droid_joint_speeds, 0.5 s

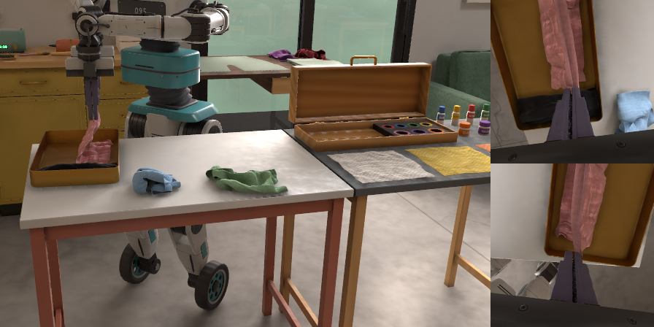R joints 129 2 -129 102 -51 53 32, 390 -4 168, 0 0 -100, 65 -76 0, 2. L joints 91 24 -89 74 91 -92 -89, 547 128 168, 0 0 -100, -64 76 0, 2. Torso joints 387. Base. Camera 1747 1252 618, -83 -43 -35, -47 88 3

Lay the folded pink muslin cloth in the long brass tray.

[-0.08, -0.17, -0.03, 0.02, -0.06, -0.15, 0.16, 1.00, -0.07, 0.16, -0.08, 0.22, -0.04, 0.12, 0.05, 0.97, -0.001, 0.000, 0.000, 0.000]
